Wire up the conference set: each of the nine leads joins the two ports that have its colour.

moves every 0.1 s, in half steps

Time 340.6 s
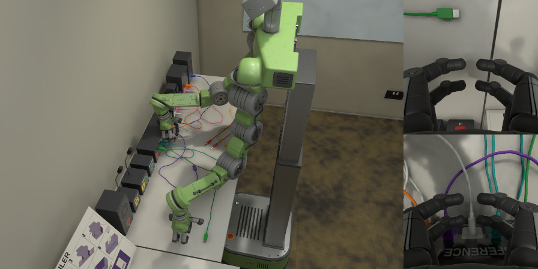C544 R447839596520598495476500403017t519483631i518516631m482516630r482483630e511774608 L468831444500600500477500403013t519515630i518485631m482485630r482515631e519786499

Rm500500501r500502501
R505496502i500499500r500502500
R510476501t500501500m500498500
R518456495500502500500
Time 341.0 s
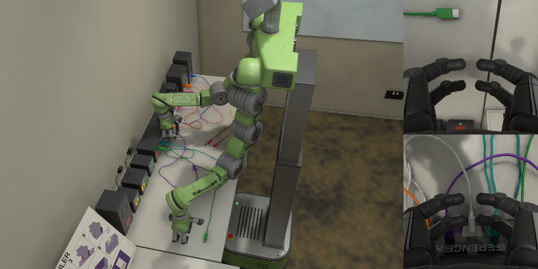C544 R448836595520598495476500403015t519485631i518515631m482516631r482485631e512774608 L467831444500600500477500403013t519515630i518485631m482485630r482515631e519786499

R533454468501514502500
R548464439502526503500
R554480420503536505500
R551494410502542508500
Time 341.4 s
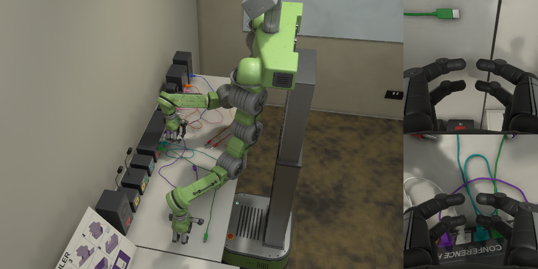C544 R456830584516598493460500408014t519485631i518515631m482515631r482485630e521777605 L468831444500600500477500403013t519515630i518485631m482485630r482515631e519786499

R549500406504544507500
R547500407503546505500
R547502407504550507500
R547502407504550507500
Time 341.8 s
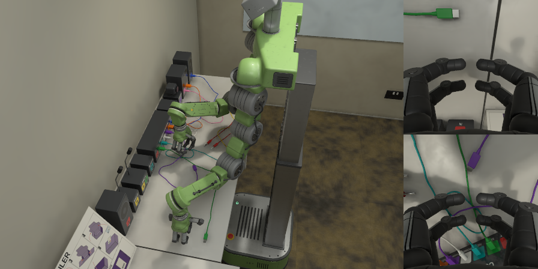C544 R466830563508599493431500428014t519485631i518515631m482515631r482485630e530782599 L468831444500600500477500403013t519515630i518485631m482485630r482515631e519786499

R547500407506548506500
R547498407507548505500
R546500410506546503500
R545506416505542504500
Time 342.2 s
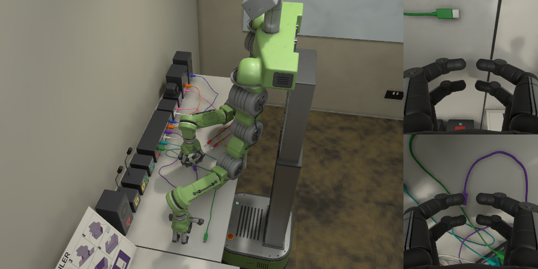C544 R475830543502600497410500456014t519485631i518515631m482515631r482485630e533783592 L468831444500600500477500403013t519515630i518485631m482485630r482515631e519786499

R536534437504536503500
R524560461503528501500
R513564486
R504552503498504501500
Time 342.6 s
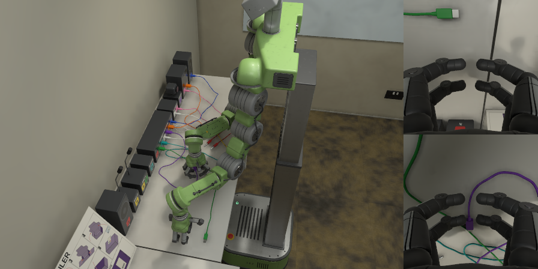C544 R480842533500600501403500475014t519485631i518515631m482515631r482485630e534784587 L468831444500600500477500403013t519515630i518485631m482485630r482515631e519786499

R500530509
hold
hold
hold
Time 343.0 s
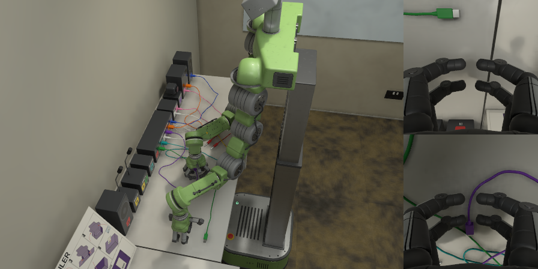C544 R480845534500600500403500475014t519485631i518515631m482515631r482485630e534785588 L468831444500600500477500403013t519515630i518485631m482485630r482515631e519786499

R498502517500510500500
R496508530500520500500
R496514530500520500500e505514513
R497514520500514500500e502518508 Le500494500
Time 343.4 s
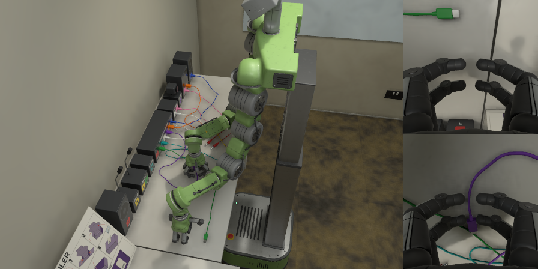C544 R479847539500600500401500487014t519485631i518515631m482515631r482485630e535787591 L468831444500600500477500403013t519515630i518485631m482485630r482515631e519787499

R500508512e499516503
hold
hold
hold
